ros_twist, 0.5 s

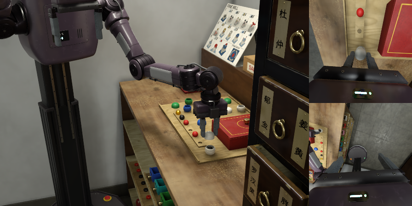R 523 -126 1341, 0 0 -100, 0 -100 0, 110. L 626 282 951, 0 0 -100, 42 91 0, 37. Base. Camera 1365 -494 1521, -74 54 -39, 60 80 -4

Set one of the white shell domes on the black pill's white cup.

right_twist: {linear: {x: 0.000, y: 0.000, z: 0.000}, angular: {x: 0.00, y: 0.00, z: 0.00}}
right_gripper: {position: 0.110}
left_twist: {linear: {x: 0.015, y: -0.005, z: -0.038}, angular: {x: 0.00, y: 0.00, z: 0.00}}
left_gripper: {position: 0.035}
cmd_vel: {linear: {x: 0.000, y: 0.000}, angular: {z: 0.000}}
